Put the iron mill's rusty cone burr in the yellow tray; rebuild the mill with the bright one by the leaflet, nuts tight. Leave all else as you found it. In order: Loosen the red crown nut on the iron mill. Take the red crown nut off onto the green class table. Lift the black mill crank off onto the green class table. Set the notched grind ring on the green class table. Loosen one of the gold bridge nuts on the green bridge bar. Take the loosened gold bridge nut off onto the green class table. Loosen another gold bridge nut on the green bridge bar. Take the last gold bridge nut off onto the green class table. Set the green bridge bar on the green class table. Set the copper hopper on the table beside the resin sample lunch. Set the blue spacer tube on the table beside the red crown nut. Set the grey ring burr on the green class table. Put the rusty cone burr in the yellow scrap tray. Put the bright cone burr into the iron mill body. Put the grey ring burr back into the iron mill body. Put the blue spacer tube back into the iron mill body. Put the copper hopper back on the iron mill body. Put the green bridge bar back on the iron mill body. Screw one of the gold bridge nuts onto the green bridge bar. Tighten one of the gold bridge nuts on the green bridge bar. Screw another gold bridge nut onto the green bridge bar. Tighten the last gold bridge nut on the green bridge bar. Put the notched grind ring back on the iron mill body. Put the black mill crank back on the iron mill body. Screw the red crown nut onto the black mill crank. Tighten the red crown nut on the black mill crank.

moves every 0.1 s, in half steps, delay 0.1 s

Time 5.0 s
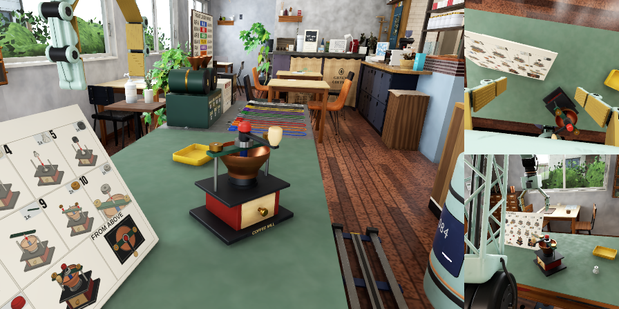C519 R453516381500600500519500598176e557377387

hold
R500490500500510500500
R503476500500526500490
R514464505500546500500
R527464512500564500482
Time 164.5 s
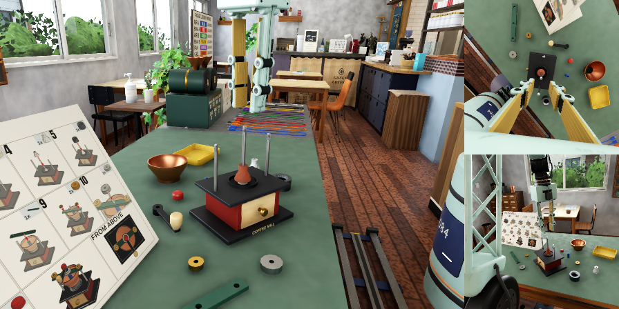C519 R510527410501600502440499580044e593359399

R497528494496500502497
R500520500
R500506500
hold
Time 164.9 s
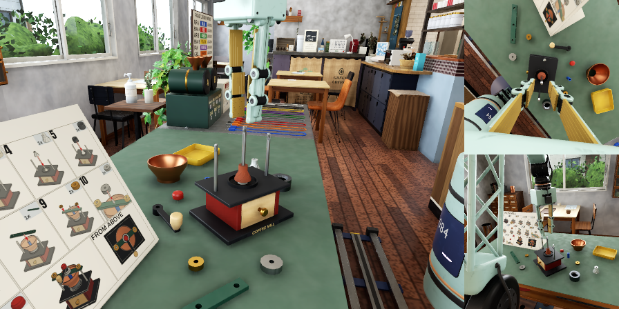C519 R509531409500600501440500580041e589360399

hold
hold
hold
R500512500
R500528500
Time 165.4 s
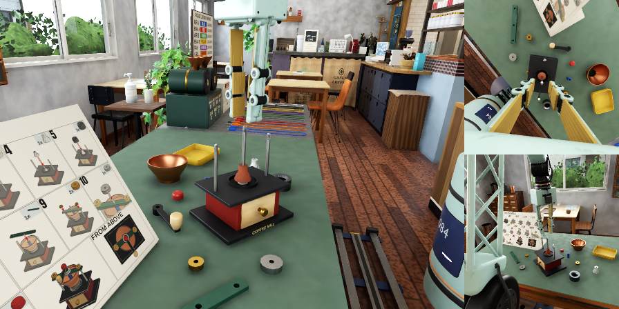C519 R509531409500600500440500580041e589360399

R497548500
R499562499
R500572500
R501574501
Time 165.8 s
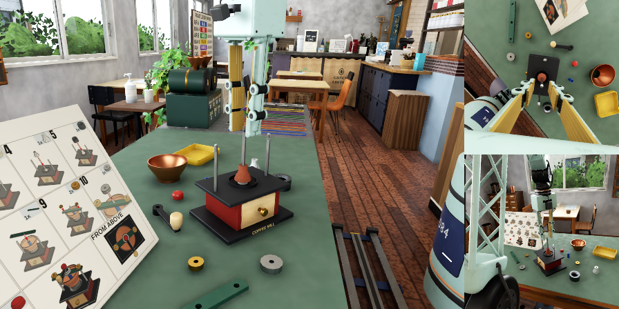C519 R509541409500600500440500580041e581364400

R500570500
R500562500
R501544499
R500528500
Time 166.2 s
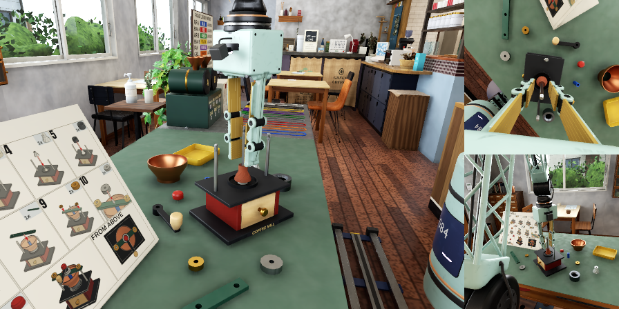C519 R509556409501600500440500580041e569370401

R500512500
hold
hold
R500500500500500500460
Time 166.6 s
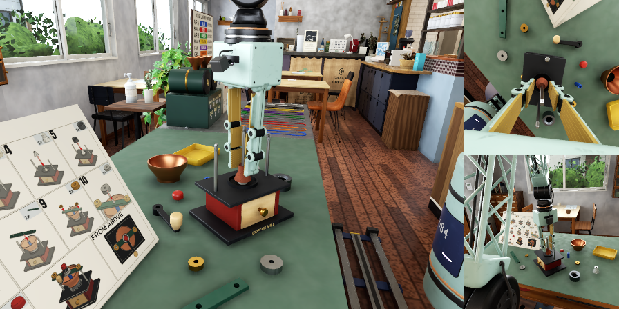C519 R509560409500600500440500580041e566372402

hold
hold
hold
hold
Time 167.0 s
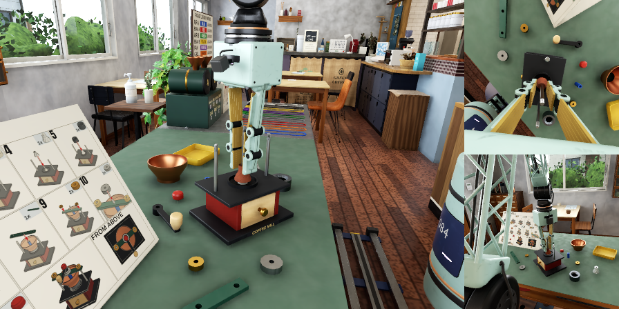C519 R509560409500600500440500580022e566372402

hold
hold
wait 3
R500486500
R500466500
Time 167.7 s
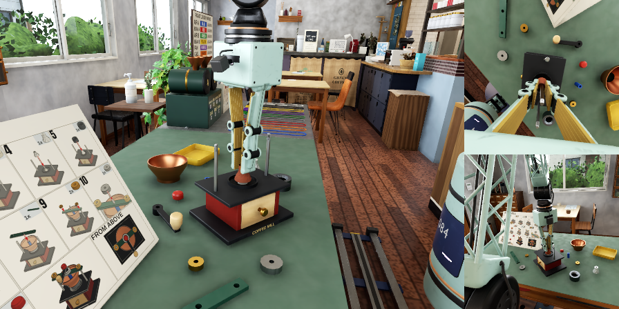C519 R509560409500600500440500580019e566372402

R500440500
R500422500
R500412500
R501410499
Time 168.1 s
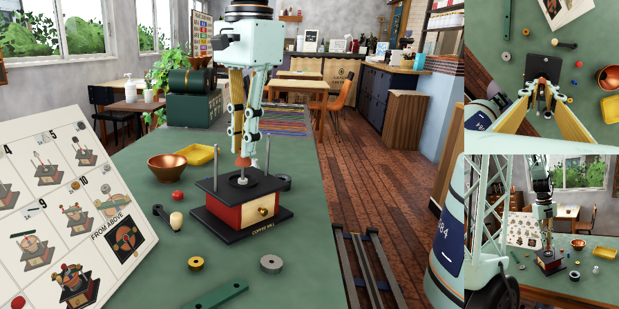C519 R509548409500600500440500580019e576366401

R500412500
R500414503
R496428510
R492448523
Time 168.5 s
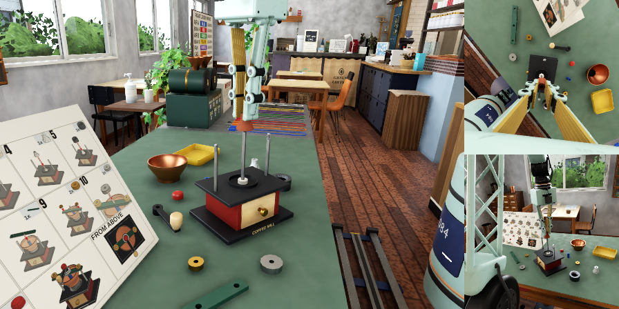C519 R509529409500600500440500580019e591359399

R480484547
R473514569
R465534586500500500500
R468536594
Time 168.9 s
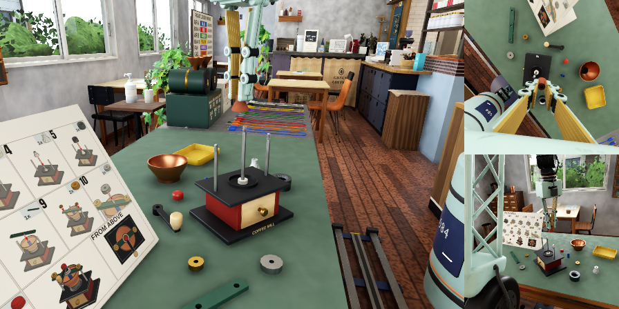C519 R505523418500600499440501580019e591360403

R465538597
R465540597
R465540597
R464540596
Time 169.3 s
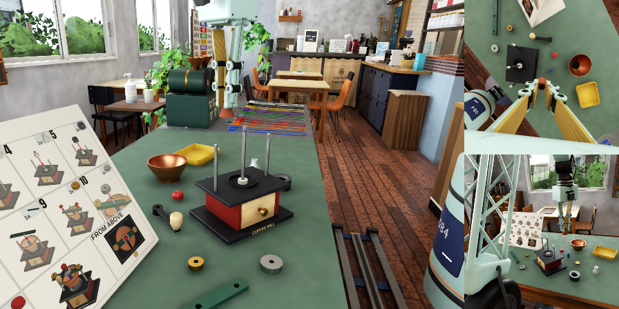C519 R498532439501600498440502580019e579366414

R464540596
R464540596
R465540597
R465542597
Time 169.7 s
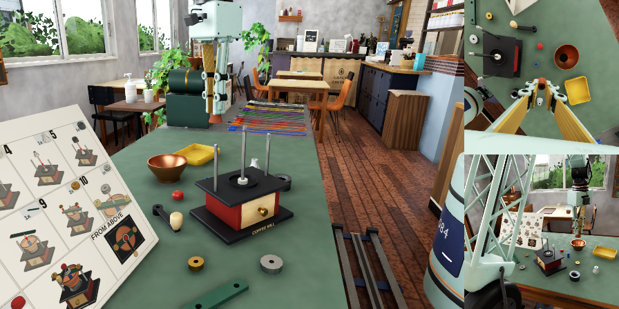C519 R491540459501600498440502580019e568374427

R465540597
R464540596
R464540596
R464542596
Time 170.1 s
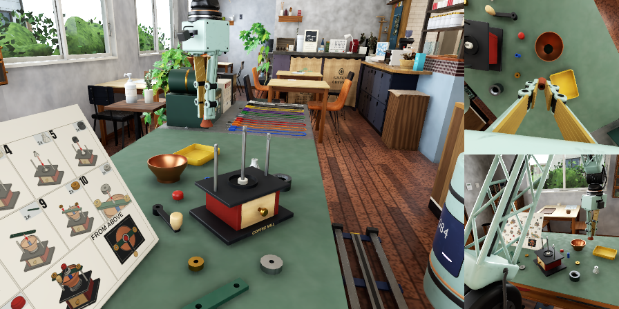C519 R484548480501600498440502580019e559384440

R467550593
R471560583
R477576559
R485582536
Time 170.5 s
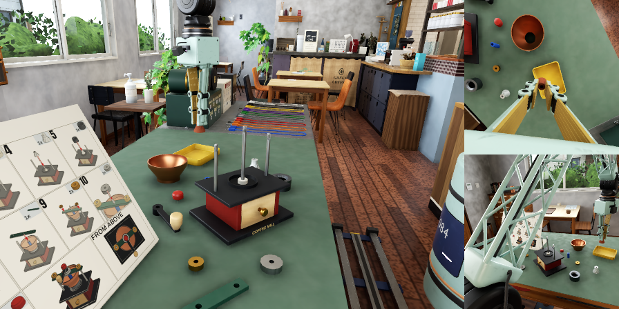C519 R476559499501600498440503580019e551397453

R493568516
R499546504
R501522499
hold
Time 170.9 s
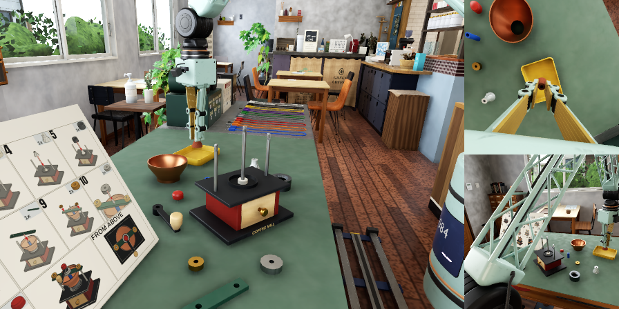C519 R475573504501600499440501580019e545406459

hold
R499498499
hold
hold
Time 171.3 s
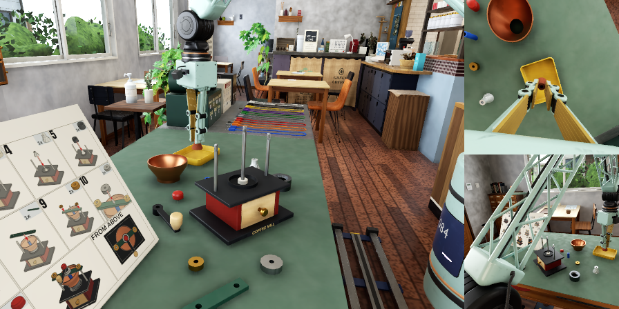C519 R475574504500600500440500580019e545406459

R500508500
R500518500
R500528500
R500530500
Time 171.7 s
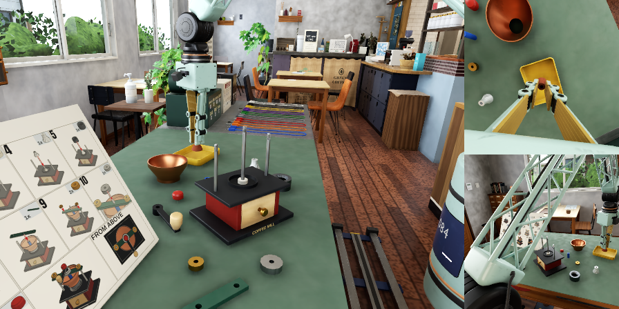C519 R475576504500600500440500580019e544407459

R500526500
R500518500
R500510500
hold
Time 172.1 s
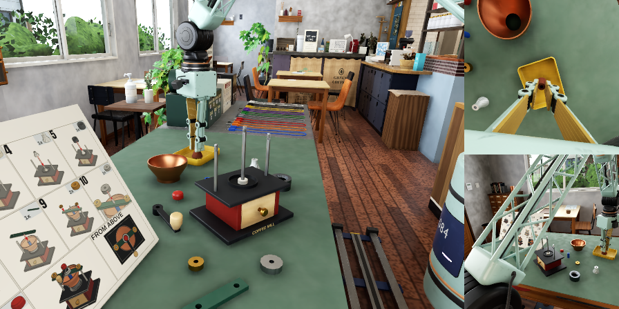C519 R475582504500600500440500580019e542410461

hold
R500502500500500500523
hold
hold
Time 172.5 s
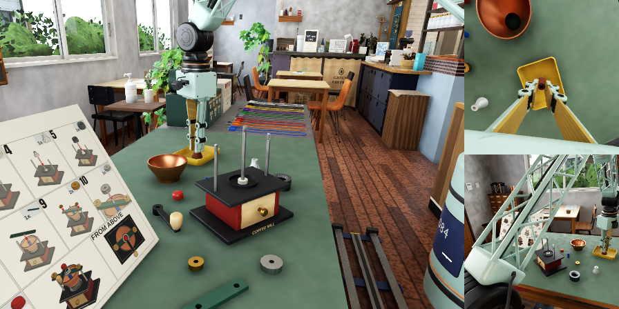C519 R475582504500600500440500580022e541411461

hold
hold
hold
R500492500
R500478500
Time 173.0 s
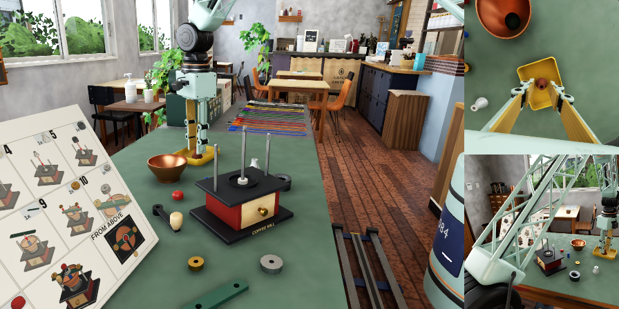C519 R475582504500600500440500580042e541411461

R504462498
R511450494
R528450485
R553462473
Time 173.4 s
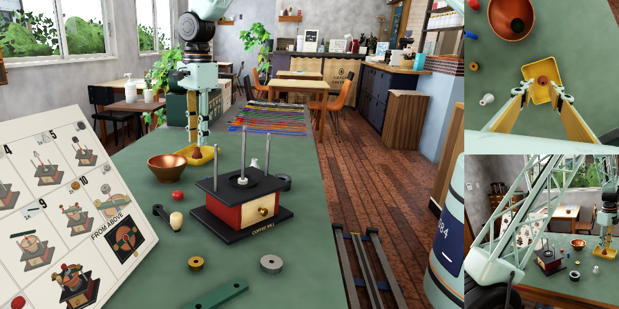C519 R476574503500600500440500580042e545406459

R571472466
R583474460
R588472457
R588474457
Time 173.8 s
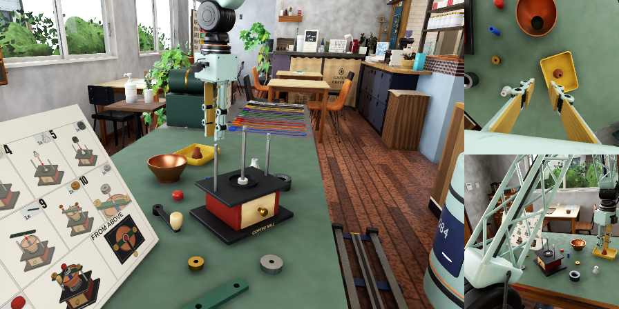C519 R492567495499600501440499580042e555394454

R588474457
R588474457
R584478458
R573486464
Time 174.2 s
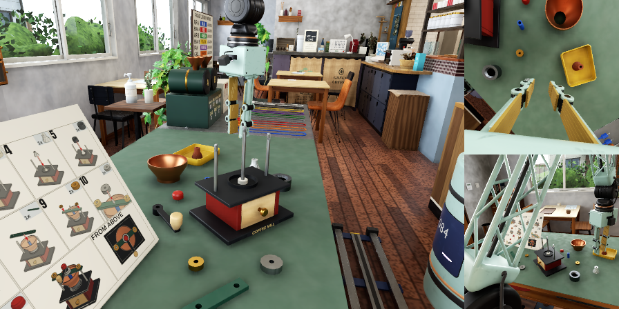C519 R511562486498600501440498580042e567382447

R556504473
R536528482
R515542493
R504540498
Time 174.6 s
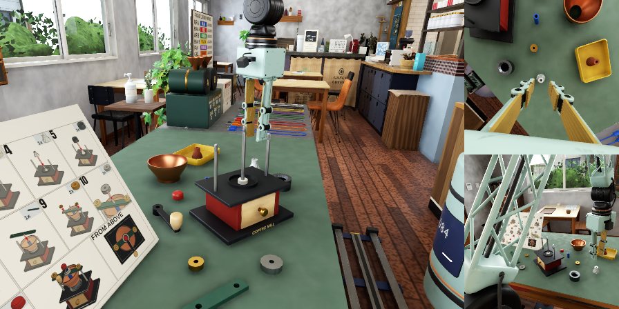C519 R522564481499600501440499580042e573378445

R503524500
R500510500
hold
hold
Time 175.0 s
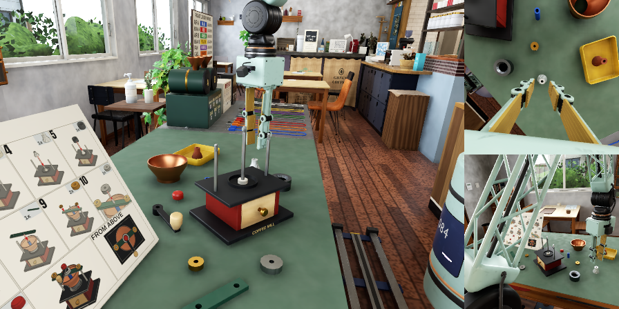C519 R522569481500600500440500580042e569381448

R499514501
R499530501
R497550500
R497558500
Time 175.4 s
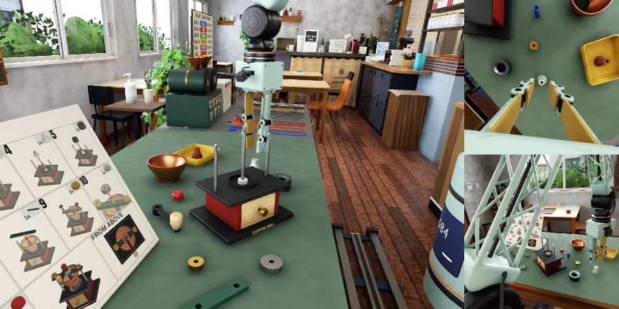C519 R522573481500600500440501580042e567383449

R499550501
R500534500
R501514499
hold
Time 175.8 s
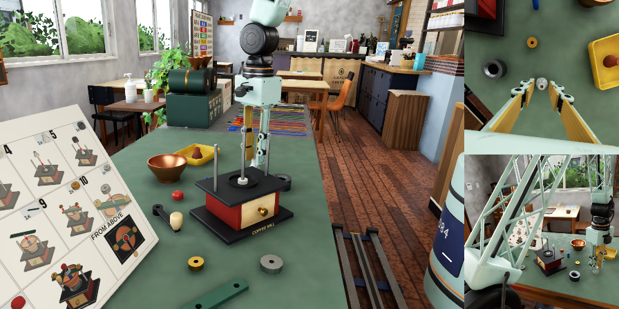C519 R522583481501600500440501580042e560390454

hold
R500500500501500501460
R500500500500500500460
R501500499500500500460
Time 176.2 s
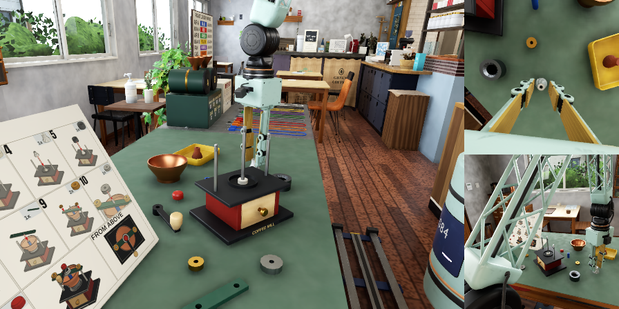C519 R521583481500600500440500580038e560390454

R500500500500500500468
hold
hold
hold
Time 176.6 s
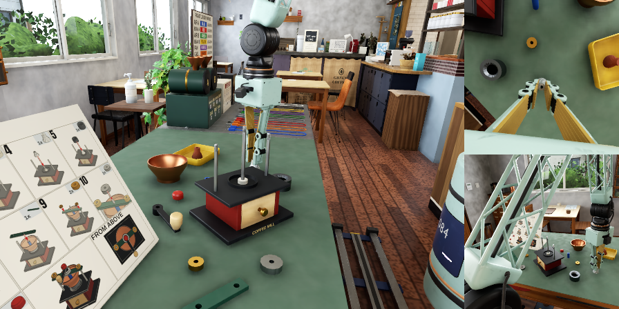C519 R521583481500600500440500580018e560390454

hold
R500486500
R500468500
R500440494
R498422487
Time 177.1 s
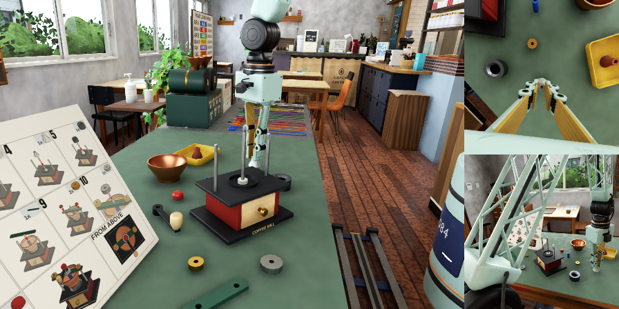C519 R521578481500600500440500580018e562388452

R496412469
R492414454
R487424435
R487432421
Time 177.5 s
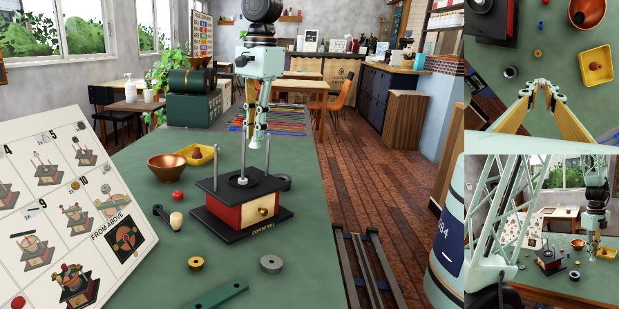C519 R520560473499600501440499580018e572376441

R485440414
R485442414
R484444413
R484444413
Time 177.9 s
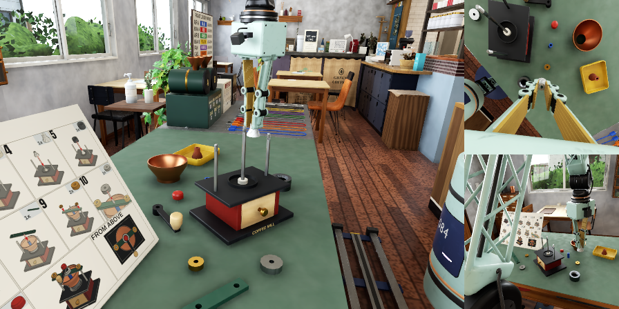C519 R517547455500600502440498580018e580368425

R484444413
R485444411
R484444413
R484442413
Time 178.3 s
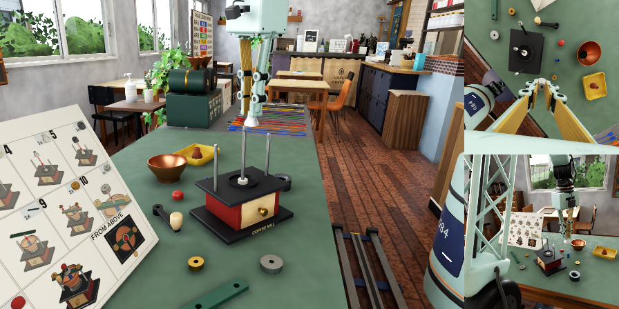C519 R514534436500600502440498580018e588362412

R484442413
R484446413
R485456423
R487470435
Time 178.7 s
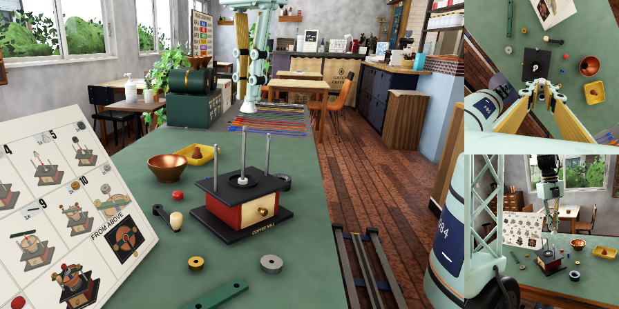C519 R511522418500600502440498580018e596358402

R490500455
R494528472
R497540489
R500534497
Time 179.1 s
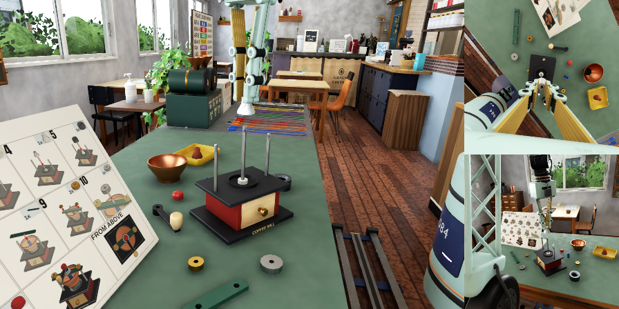C519 R509524409500600501440500580018e595358398

R500518500
R500504500
hold
hold
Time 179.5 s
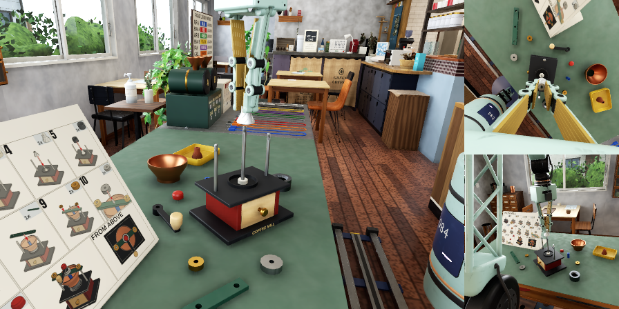C519 R509527409500600500440500580018e592359399

R499504499
R497508500
R497514500
R500518500
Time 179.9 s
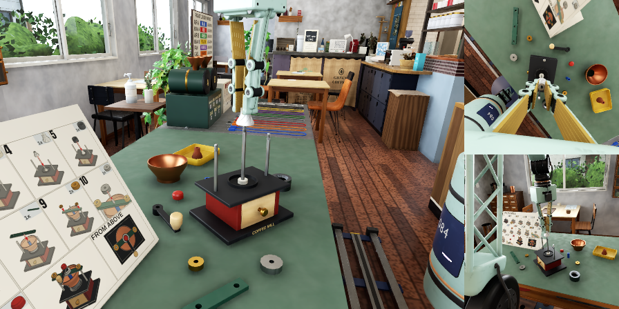C519 R509528409500600500440500580018e591359399

R500524500
R500532500
R500550500
R500566500
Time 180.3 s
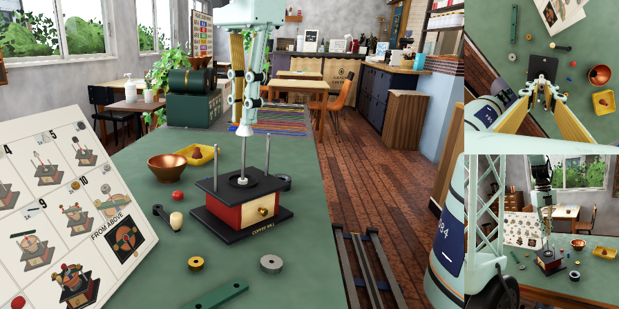C519 R509535409500600500440500580018e587361399

R500574500
R501572499
R500568500
R500560500
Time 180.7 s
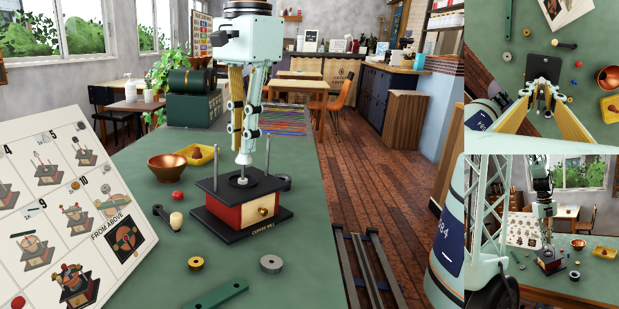C519 R509551409500600500440500580018e574367401

R500546500
R500528500
hold
R500502500
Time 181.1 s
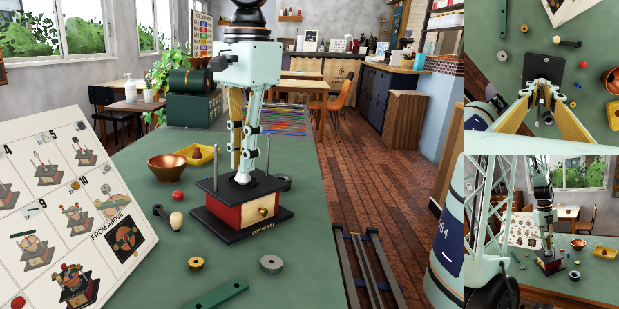C519 R509559409500600500440500580018e566372402

R500502500
hold
R500502500500500500524
hold
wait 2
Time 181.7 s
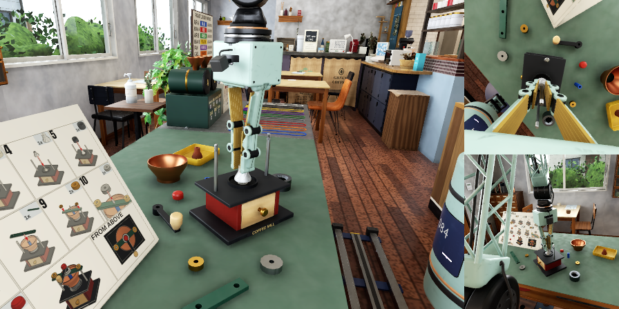C519 R509560409500600500440500580020e566372402

hold
hold
R500498500
R500484500
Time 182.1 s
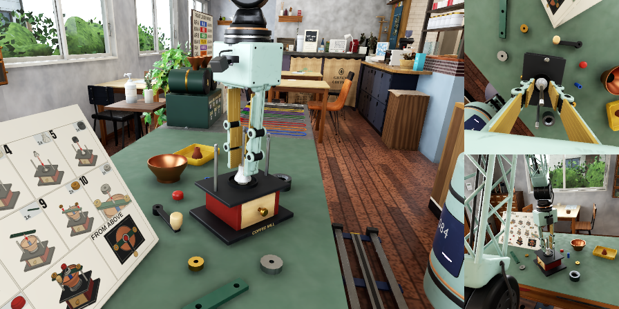C519 R509560409500600500440500580042e566372402

R500464500
R504436504
R509418511500500500506
R521416531
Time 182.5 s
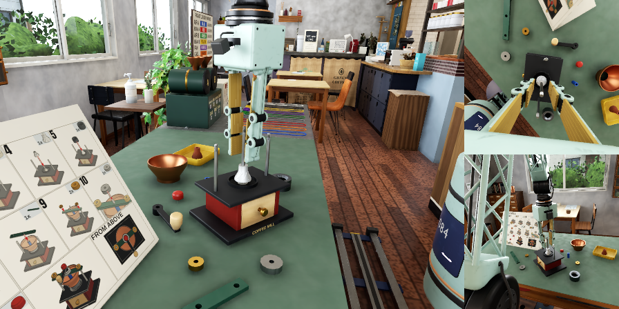C519 R509550409500600500440500580042e572368401

R537432551499500499514
R551464571
R560490582500500497508
R563510588
